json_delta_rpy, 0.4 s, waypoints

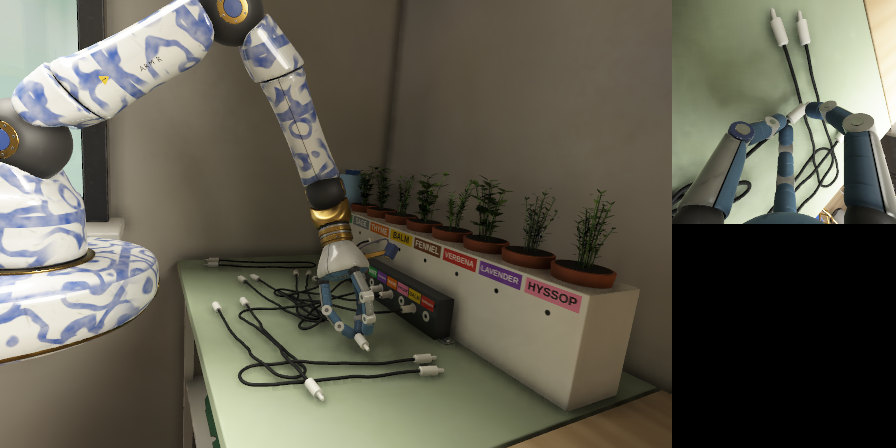R 528 -152 40, 7 -51 -86, -87 -45 20, 19, tips 0 -6 147, 31 18 147, -7 7 147. Base. Camera 214 -677 321, 44 88 -17, 90 -43 8

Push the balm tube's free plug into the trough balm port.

{"arm": {"position": {"x": 21.2, "y": 50.4, "z": 55.6}, "rotation": {"roll": -9.4, "pitch": -1.4, "yaw": 29.4}, "grip": 0.03, "thumb": {"thumb_x": 0.0, "thumb_y": 6.4, "thumb_z": -3.2}, "index": {"index_x": 0.0, "index_y": 0.1, "index_z": -0.1}, "middle": {"middle_x": 5.6, "middle_y": -6.4, "middle_z": -3.4}}, "base": {"forward": -0.1, "left": 0.0, "turn_left": 0.0}}
